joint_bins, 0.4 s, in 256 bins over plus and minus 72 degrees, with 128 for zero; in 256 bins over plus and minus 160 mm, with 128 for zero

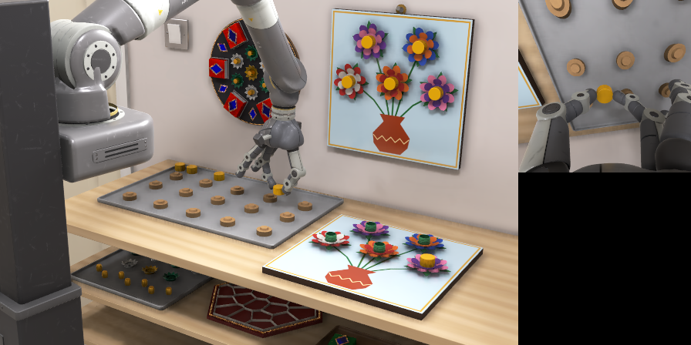R joints -2 61 7 82 -16 43 -92, 683 85 876, 0 5 -100, 0 100 5, 27, tips 0 -26 176, 30 112 167, 0 24 178, -30 114 166. Torso joints 903. Base. Camera -680 -1134 1527, 69 65 -32, 69 -72 1

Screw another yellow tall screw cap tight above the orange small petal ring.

128 127 128 128 128 128 128 20 128 128 128 128 127 129 128 128 128 128 129 128 128 128 128 128
